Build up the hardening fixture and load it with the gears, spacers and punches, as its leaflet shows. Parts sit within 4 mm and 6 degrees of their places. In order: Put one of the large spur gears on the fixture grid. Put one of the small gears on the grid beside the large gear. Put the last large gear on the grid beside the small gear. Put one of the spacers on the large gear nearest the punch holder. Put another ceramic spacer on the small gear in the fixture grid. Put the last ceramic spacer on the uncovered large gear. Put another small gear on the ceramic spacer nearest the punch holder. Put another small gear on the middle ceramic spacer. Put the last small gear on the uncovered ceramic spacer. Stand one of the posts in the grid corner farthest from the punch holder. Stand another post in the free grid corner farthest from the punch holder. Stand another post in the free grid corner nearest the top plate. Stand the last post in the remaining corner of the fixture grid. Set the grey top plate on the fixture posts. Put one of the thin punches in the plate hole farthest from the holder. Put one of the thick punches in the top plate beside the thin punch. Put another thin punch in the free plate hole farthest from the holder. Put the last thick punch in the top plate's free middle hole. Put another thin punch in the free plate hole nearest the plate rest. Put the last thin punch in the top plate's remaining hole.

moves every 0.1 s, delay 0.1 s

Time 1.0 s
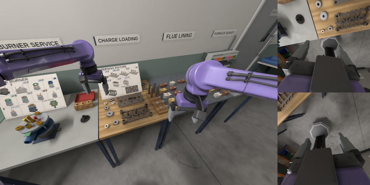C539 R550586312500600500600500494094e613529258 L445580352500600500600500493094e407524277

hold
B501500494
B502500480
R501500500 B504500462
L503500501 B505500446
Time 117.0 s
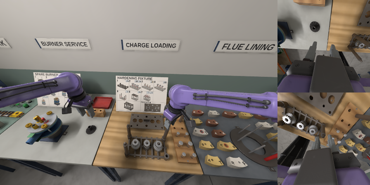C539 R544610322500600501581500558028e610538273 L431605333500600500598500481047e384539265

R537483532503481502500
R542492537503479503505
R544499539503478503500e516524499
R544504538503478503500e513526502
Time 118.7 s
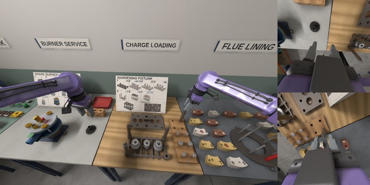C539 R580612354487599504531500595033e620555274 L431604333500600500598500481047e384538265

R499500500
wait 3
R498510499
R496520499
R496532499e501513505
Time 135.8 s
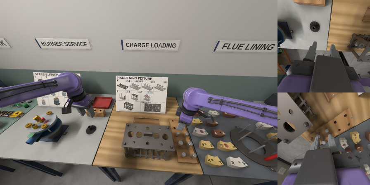C539 R562619324499600500549501587030e621548267 L431604333500600500598500481047e384539265

R510533503
R503519501501502500500
R501509500501501500500
R500504499
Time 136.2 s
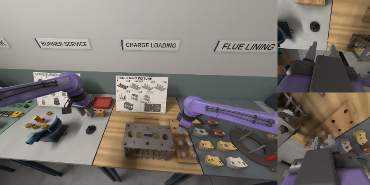C539 R566631325500600500555500584030e623554268 L431604333500600500598500481047e384539265

hold
R500500500
hold
hold
hold
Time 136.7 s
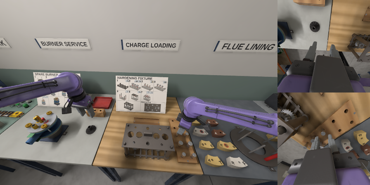C539 R566631325500600500555500584030e623554268 L431604333500600500598500481047e384539265

R498510501
R496520502499500499500
R496528502
R498527501
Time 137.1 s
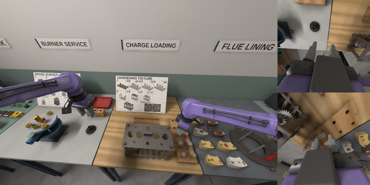C539 R565635325500600500555500584030e623555269 L431604333500600500598500481047e384539265

R499520500
R500512499
hold
R500502500
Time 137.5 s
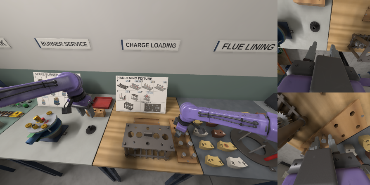C539 R564642325501600499555500584030e621556272 L431604333500600500598500481047e384539265

hold
R500500500500500500469
hold
hold
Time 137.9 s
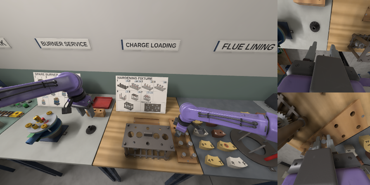C539 R564643325501600499555500584016e621557272 L431604333500600500598500481047e384539265

hold
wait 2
R500489500e503500496
R500477501
R497465503
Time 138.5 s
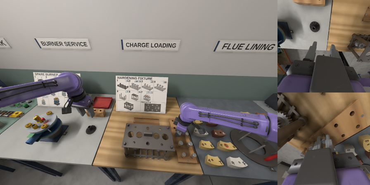C539 R564641325500600499555500584016e621557272 L431604333500600500598500481047e384539265

R492460505
R481456512
R470455518500500500500
R460458522e469477523
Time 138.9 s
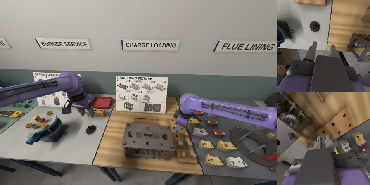C539 R560626328500600499555500584016e620551271 L431604333500600500598500481047e383539265

R453461521e464479525
R448466517e461481525
R445469513e458481523
R442472506e457481519
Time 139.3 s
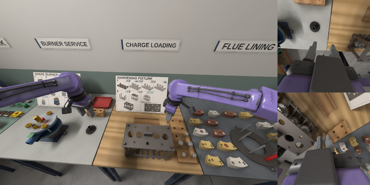C539 R544613335501600499555500584016e607543280 L431604333500600500598500481047e384538265

R441474499e458482515
R441477489e460483510
R443479480e463483506
R447483470e468483501
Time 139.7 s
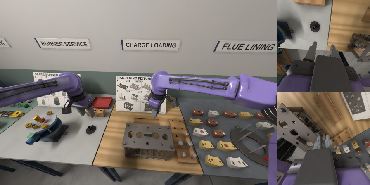C539 R523604334501600499555500584016e592536286 L432604333500600500598500481047e384538265

R451486462e472483497
R457491454e477483494
R463494449e481483491
R470498447e485484490
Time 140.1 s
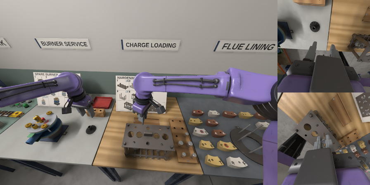C539 R505599320501600500555500584016e581530285 L431604333500600500598500481047e384539265

R477502450500500500500e488487491
R485505462
R492506475
R497505488
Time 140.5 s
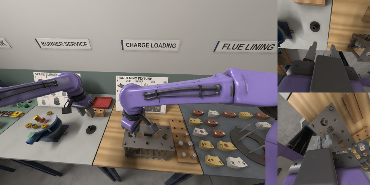C539 R497600304501600500555499584016e576525283 L431604333500600500598500481047e384539265

R499504496
R500502499
hold
hold
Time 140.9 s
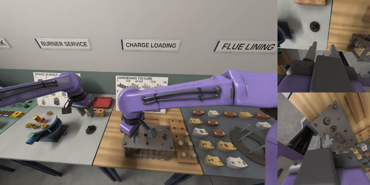C539 R497601302501600500555500584016e575524282 L431605333500600500598500481047e384539265

R499507500
R497514500
R497518500
R498518500
R500520500
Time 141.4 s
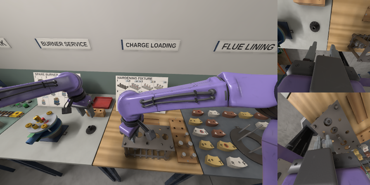C539 R496605302501600500555500584016e574525283 L431604333500600500598500481047e384539265

R501523500e498510509
R501524500
R500521500
R500515500
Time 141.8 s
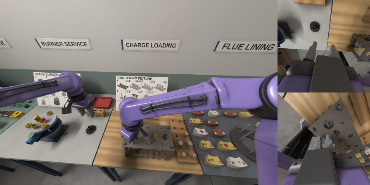C539 R496613302501600500555500584016e573528286 L431604333500600500598500481047e384539265

R500509500
hold
hold
hold
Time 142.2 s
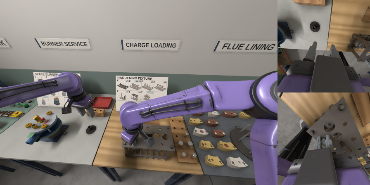C539 R496617302501600500555500584016e572529287 L431604333500600500598500481047e384539265

R500500500500500500510
hold
hold
hold
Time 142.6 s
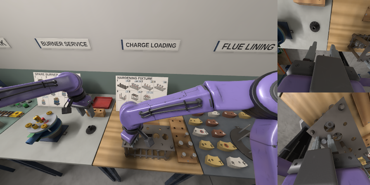C539 R496617302501600500555500584026e572529287 L431604333500600500598500481047e384539265

R500495500
R500485499
R505478500
R515476501500501500500
R531480503500503500500e532495488
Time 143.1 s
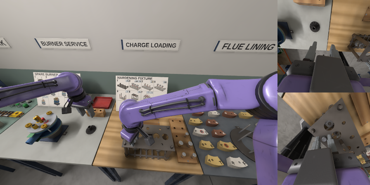C539 R496613302501600500555500584026e573528286 L431604333500600500598500481047e384539265

R548483506500506500500e546498484
R560489507500508500500e555501479
R567493508500510500500e557505474
R568499508500510500511e556510472
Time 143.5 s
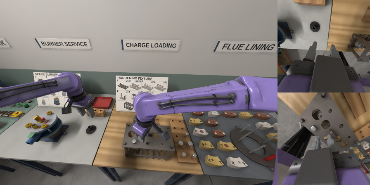C539 R511607304500600500560500580026e587526280 L432605333500600500598500481047e384539265

R568503508499511499500e554514471
R567509507499511499500e551519470
R567514507500511499500e548523470
R565521507500510499500e544528471
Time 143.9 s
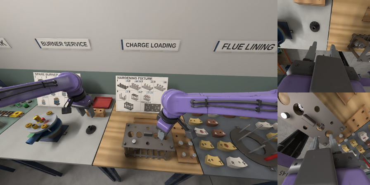C539 R535607307499600500570500571037e607531270 L431604333500600500598500481047e384539265

R562528507500510499500e539531474
R554537506500510499500e531533480
R543545505500509499500e524531487
R530545503500507499500e515526495
